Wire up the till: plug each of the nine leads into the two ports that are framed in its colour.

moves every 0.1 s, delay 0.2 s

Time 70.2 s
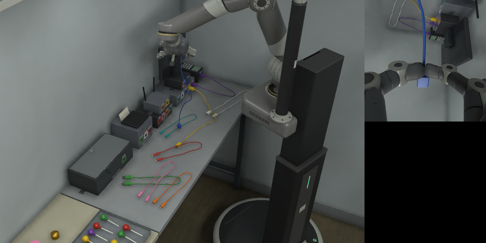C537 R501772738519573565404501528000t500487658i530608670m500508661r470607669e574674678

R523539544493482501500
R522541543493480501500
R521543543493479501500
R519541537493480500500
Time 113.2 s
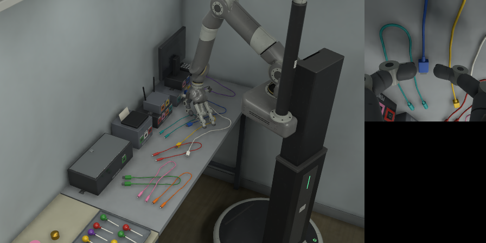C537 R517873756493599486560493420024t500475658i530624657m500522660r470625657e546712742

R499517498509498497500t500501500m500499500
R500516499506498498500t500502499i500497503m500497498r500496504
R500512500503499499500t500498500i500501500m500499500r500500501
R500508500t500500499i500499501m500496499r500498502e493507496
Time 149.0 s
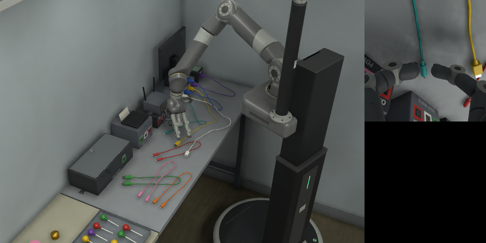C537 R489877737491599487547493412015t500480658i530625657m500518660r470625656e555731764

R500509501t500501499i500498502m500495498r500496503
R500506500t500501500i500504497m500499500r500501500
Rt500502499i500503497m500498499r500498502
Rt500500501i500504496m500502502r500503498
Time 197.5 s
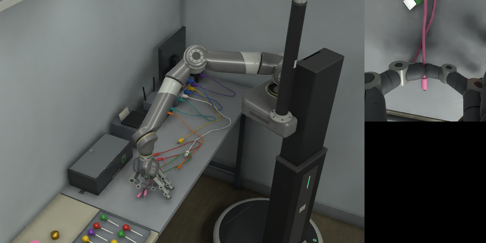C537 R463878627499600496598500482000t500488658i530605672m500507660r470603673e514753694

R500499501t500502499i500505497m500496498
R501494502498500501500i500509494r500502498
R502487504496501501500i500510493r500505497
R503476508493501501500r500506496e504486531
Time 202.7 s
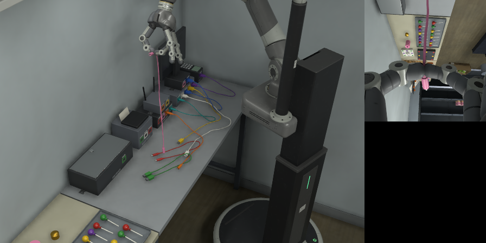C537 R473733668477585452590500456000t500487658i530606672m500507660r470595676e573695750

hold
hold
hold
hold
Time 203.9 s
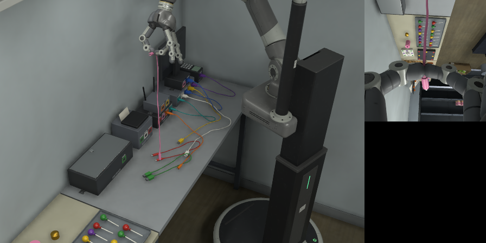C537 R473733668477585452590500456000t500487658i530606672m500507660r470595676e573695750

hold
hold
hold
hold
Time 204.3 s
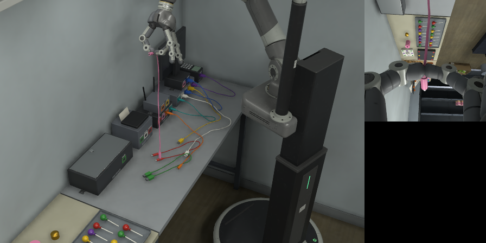C537 R473733668477585452590500456000t500487658i530606672m500507660r470595676e573695750

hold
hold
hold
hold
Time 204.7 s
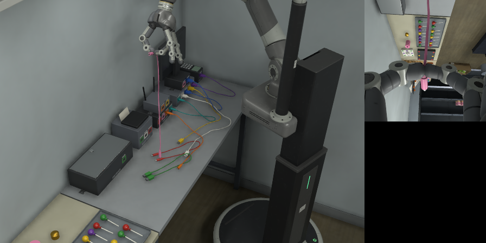C537 R473733668477585452590500456000t500487658i530606672m500507660r470595676e573695750

R501502506500501500500
R502504514
R504507525500502500500
R506510534500503500500e516508518
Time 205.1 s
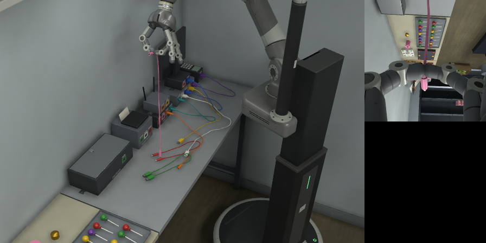C537 R473733669476585453590500456000t500487658i530606672m500507660r470595676e573695750

R508514542500503500500e520511522
R508517548500504500500e524511522
R508522548501505499500e524511520
R508527545501505499500e522512518
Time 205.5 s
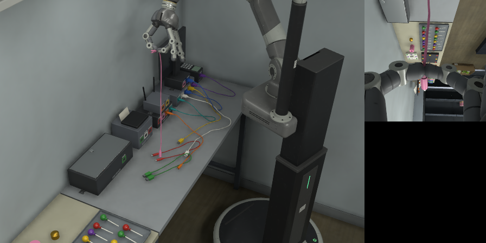C537 R475738683474585453588500452000t500487658i530606672m500507660r470595676e580698758

R507535540501504499500
R506542538502505499500
R509544538502506498500
R513543538502508498500
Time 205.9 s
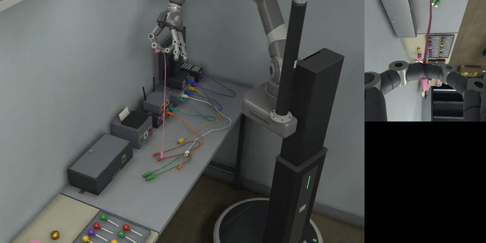C537 R479750703472585456584500446000t500487658i530606672m500507660r470595676e591704766

R518539540502510499500
R523533543502512499500
R527529545501514499500
R529526546502515498500e542504503
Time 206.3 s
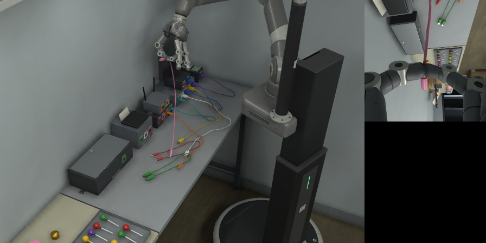C537 R484769720468587462577500437000t500487658i530606672m500507660r470595676e602709772

R530527546502516498500e540503500
R529530543502517498500
R528534542502519497500
R526537541502520496500
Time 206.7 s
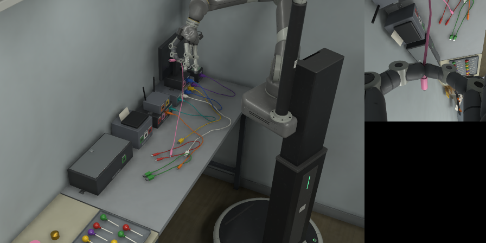C537 R496781740462588471561500421000t500487658i530606672m500507660r470595676e620711774

R525539540502521496500
R525539539502521496500
R524540538502521496500e507495495
R522541537501521495500
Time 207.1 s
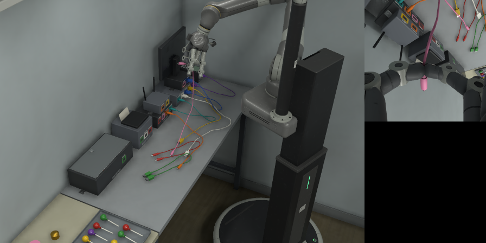C537 R508798759460590485535500406000t500487658i530606672m500507660r470595676e632710770

R519542536501521494500
R516542535501521493500
R512543534500521492500
R509545533500521491500e468509511
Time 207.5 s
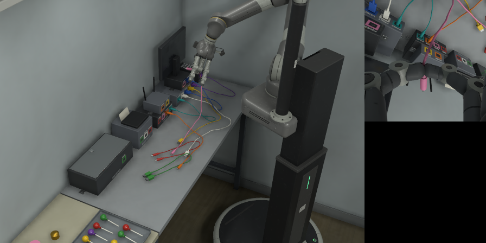C537 R518816776464593498503499400000t500487658i530606672m500507660r470595676e632708769

R508546532499521491500e467516514
R507545531498520491500e468520515
R504542528498517492500e470523515
R499539524499514494500e473526514
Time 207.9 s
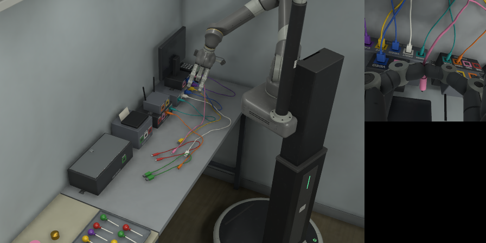C537 R523836790476597506472499404000t500487658i530606672m500507660r470595676e620712774

R494533517500509496500e477525512
R492525510500505497500
R493516506
R495509503
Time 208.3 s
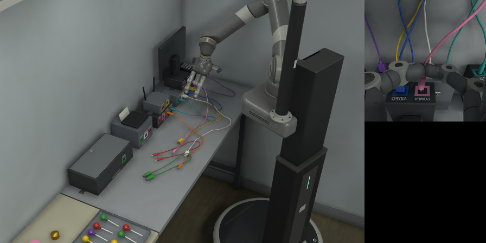C537 R524854801487599507452500412000t500487658i530606672m500507660r470595676e609723781

R497504500
R499500501
hold
hold
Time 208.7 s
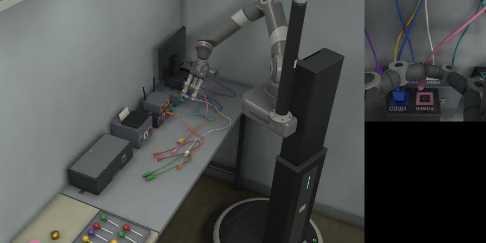C537 R522859803488599507451500413000t500487658i530606672m500507660r470595676e605727782

hold
R498500500500498500500
R496500502499495500500
R493500503499492500500
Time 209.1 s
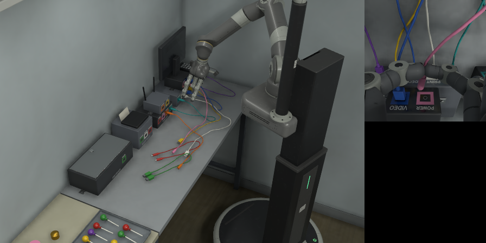C537 R522858803488599507451501413000t500487658i530606672m500507660r470595676e605727782

R492500504499489499500
R492500503499490499500
R494500502500493500500
R497499502
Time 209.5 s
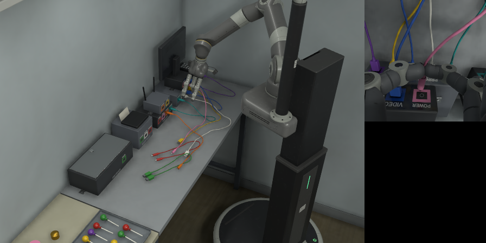C537 R519858804488599505461500408000t500487658i530606672m500507660r470595676e604730783

hold
hold
hold
hold
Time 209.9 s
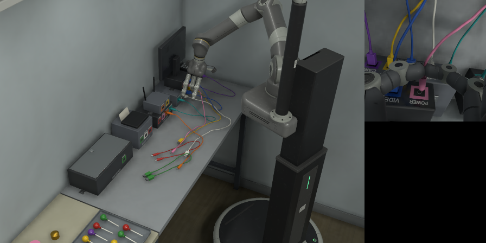C537 R518858805488599504467500406000t500487658i530606672m500507660r470595676e603731783

R500500500
R499501501500500499500
R498502502
R498501503
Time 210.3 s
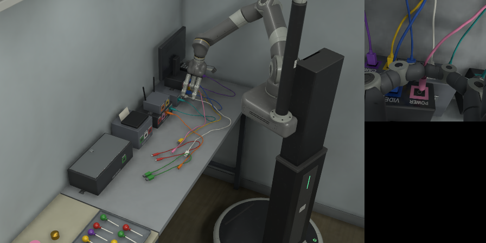C537 R518858805488599504467500406000t500487658i530606672m500507660r470595676e603731783

R497500503
R496500502500499500500
R496500502
R497500502500500500500
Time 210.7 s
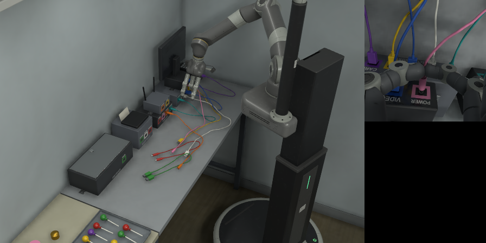C537 R517859806489599504467500406000t500487658i530606672m500507660r470595676e602732783

hold
hold
R497500500500502500500
R496499500500504500500t500504498m500493496
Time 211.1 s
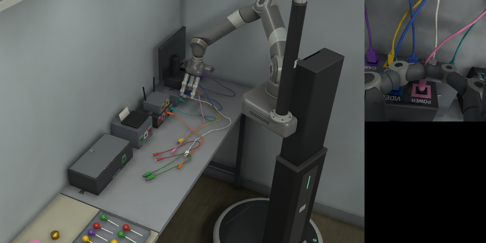C537 R516859807489599504467500406000t500487658i530606672m500507660r470595676e601732784

R495498501500504500500t500503498m500494496
R493497502501504500500i500503498m500494497r500502499
R491497503501503500500t500502499i500505496m500496498r500506497
R489498503i500506495r500509496e496505501
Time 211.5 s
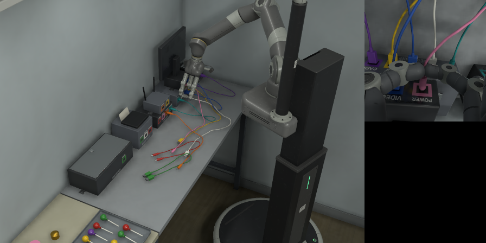C537 R515859807489599504462500407000t500487658i530606671m500507660r470595676e600732783

R490499503i500507495r500509496e497505501
R491499504500500501500r500506497
R492498504i500507495r500503498
Rr500502498
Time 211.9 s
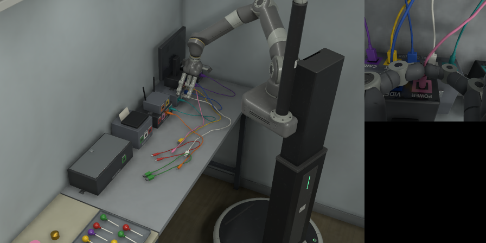C537 R513858807490599505460500408000t500487659i530608670m500508661r470604672e598733783

Ri500504497
Rr500502499
R497499503
R498499504
R498499505
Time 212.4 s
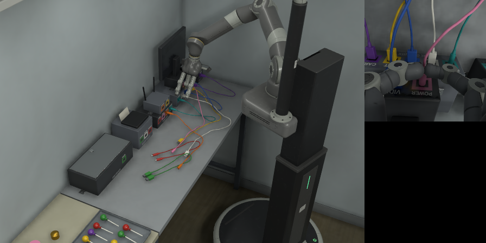C537 R512858807489599504460500408000t500486659i530612667m500508661r470608669e598733783

R499499504
R500500503
R501500502
R502500501i500504497
Rt500501498i500505496m500497498r500504497
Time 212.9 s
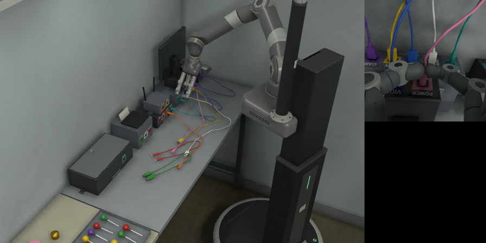C537 R512858808489599505460500408000t500486659i530612667m500509661r470608669e598733783

Rt500498499i500505496m500503499r500511492
Rt500496499i500505496m500506499r500515489
Ri500505496m500507499r500512491
Ri500505496m500505500r500507494
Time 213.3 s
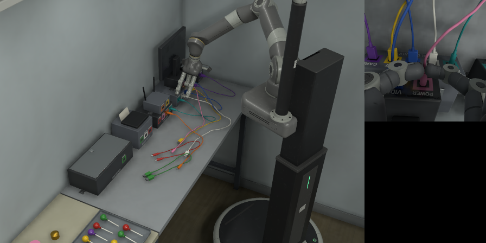C537 R512858808489599505460500408001t500486658i530614666m500510660r470615665e598733783

Ri500505496m500502500r500502498
R499500499i500505496
Ri500505495
Ri500504496
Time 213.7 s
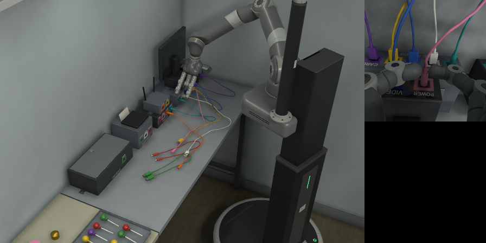C537 R513858808489599505460500408010t500483658i530620661m500516660r470624657e599733783

R500500500i500505496
Ri500505496
hold
hold
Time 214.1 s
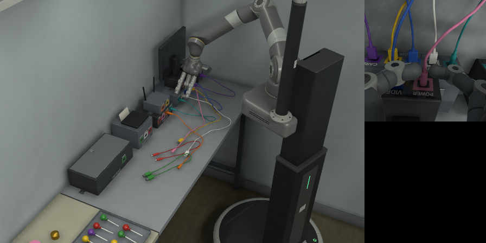C537 R512858808489599505460500408010t500483658i530623659m500516660r470625657e599733783

R501497500
R501493499
R504488495500499500500
R505485489500497500500t500496500m500504500
R503486477500492500500t500493500m500507500
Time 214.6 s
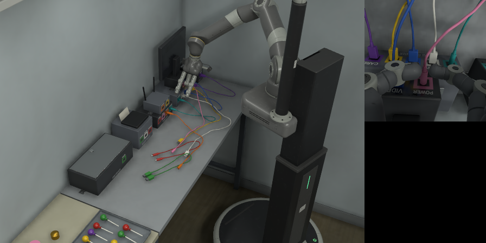C537 R513857808489599505460500408010t500482658i530623658m500516660r470625657e599732783

R499489463499486500500
R493496451499481500500e499493497
R490503443498478500500
R488507439498476500500
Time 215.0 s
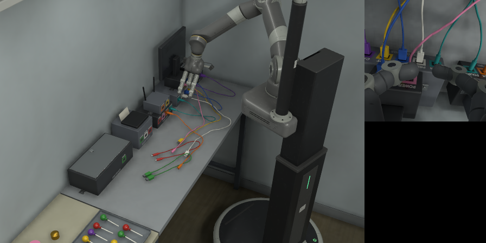C537 R514851798488599503472500404021t500477658i530623658m500521660r470625657e601725781

R488509439498475500500
R488511439498476500500e479507499
R488512439498476500500e476510499
R488512439498476500500e472510497
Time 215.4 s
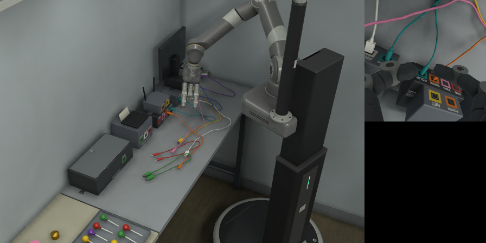C537 R509853772488599497507498400023t500476658i530623658m500522660r470625657e595725780

R487512439498476500500e467510494
R487512439498476500500e465511492
R488512439498476500500e463513490
R488514441499477500500e460517488
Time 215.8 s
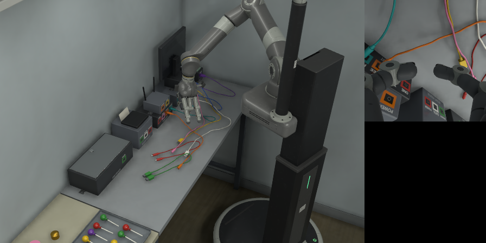C537 R503859745491599491543496410023t500476658i530623658m500522660r470625657e582729778

R488517442499477500500
R489520448499479500500
R491522455499483499500
R494518468499488500500
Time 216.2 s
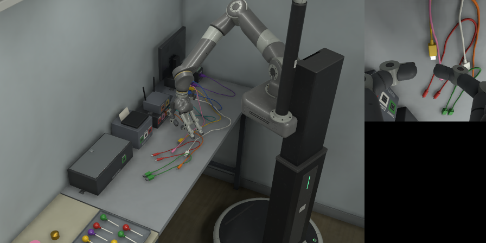C537 R498865718495599486572494431023t500476658i530623658m500522660r470625657e564736773

R496512481499492500500
R499506492
hold
R500500499
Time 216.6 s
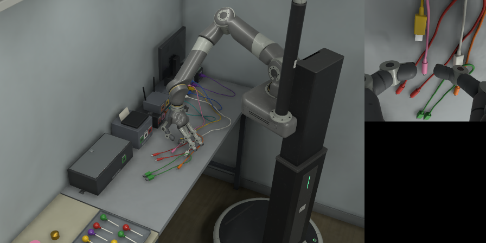C537 R495873703499599485585493447023t500476658i530623658m500522660r470625657e552742766

hold
Rt500506500m500496500
R501503500500500501500m500495500
R502507501500500502500m500495500e501505502
R502511501501500502500t500501500i500501499m500498499e500508502
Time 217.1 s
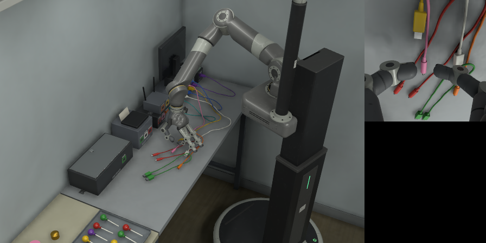C537 R494874703499599485585493448022t500477658i530623658m500522660r470625657e551743766

R501514501501501502500t500502499i500499501m500496498r500495504
R501513500501501502500t500498500i500501498m500499500r500499500
R501510500t500500499i500500499m500496499r500499501
R501507500i500502498m500500501r500503498
